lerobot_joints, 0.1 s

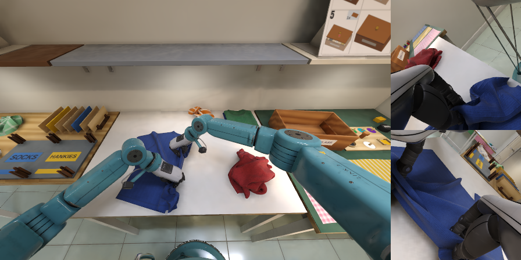R joints 75 8 -88 65 91 -48 -38, 510 67 807, 0 -1 -100, 6 100 -1, 0, tips -4 32 123, 20 42 122, 2 48 126. L joints 34 32 -44 114 68 -79 -43, 367 78 816, 1 0 -100, 11 99 0, 0, tips 6 -35 124, 21 -47 125, 1 -53 127. Torso joints 285. Base. Head -1 46. Camera 161 -3 1340, 69 -1 -72, -2 -100 0
{"right_j1.pos": 75.0, "right_j2.pos": 8.0, "right_j3.pos": -87.6, "right_j4.pos": 65.1, "right_j5.pos": 90.9, "right_j6.pos": -48.4, "right_j7.pos": -38.1, "right_grip.pos": 0, "right_thumb_x.pos": -3.9, "right_thumb_y.pos": 31.9, "right_thumb_z.pos": 123.3, "right_index_x.pos": 20.4, "right_index_y.pos": 41.6, "right_index_z.pos": 122.3, "right_middle_x.pos": 2.0, "right_middle_y.pos": 47.8, "right_middle_z.pos": 125.7, "left_j1.pos": 34.3, "left_j2.pos": 32.2, "left_j3.pos": -44.4, "left_j4.pos": 113.6, "left_j5.pos": 67.8, "left_j6.pos": -78.9, "left_j7.pos": -43.4, "left_grip.pos": 0, "left_thumb_x.pos": 5.6, "left_thumb_y.pos": -34.9, "left_thumb_z.pos": 123.8, "left_index_x.pos": 20.8, "left_index_y.pos": -47.2, "left_index_z.pos": 124.6, "left_middle_x.pos": 0.6, "left_middle_y.pos": -53.3, "left_middle_z.pos": 126.8, "t1.pos": 284.6, "forward.pos": 0.0, "left.pos": 0.0, "turn_left.pos": 0.0, "pan.pos": -1.0, "tilt.pos": 45.9}

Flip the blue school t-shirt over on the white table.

{"right_j1.pos": 75.3, "right_j2.pos": 8.0, "right_j3.pos": -88.0, "right_j4.pos": 67.6, "right_j5.pos": 90.3, "right_j6.pos": -48.3, "right_j7.pos": -36.2, "right_grip.pos": 0, "right_thumb_x.pos": 17.8, "right_thumb_y.pos": 73.1, "right_thumb_z.pos": 108.2, "right_index_x.pos": 18.8, "right_index_y.pos": 27.8, "right_index_z.pos": 114.8, "right_middle_x.pos": 5.5, "right_middle_y.pos": 36.7, "right_middle_z.pos": 119.2, "left_j1.pos": 33.2, "left_j2.pos": 33.2, "left_j3.pos": -44.5, "left_j4.pos": 115.5, "left_j5.pos": 67.8, "left_j6.pos": -79.0, "left_j7.pos": -42.5, "left_grip.pos": 0, "left_thumb_x.pos": 18.5, "left_thumb_y.pos": -69.5, "left_thumb_z.pos": 109.1, "left_index_x.pos": 18.3, "left_index_y.pos": -29.1, "left_index_z.pos": 114.6, "left_middle_x.pos": 4.6, "left_middle_y.pos": -38.7, "left_middle_z.pos": 119.2, "t1.pos": 284.7, "forward.pos": -0.1, "left.pos": 0.1, "turn_left.pos": 0.0, "pan.pos": -1.0, "tilt.pos": 45.9}
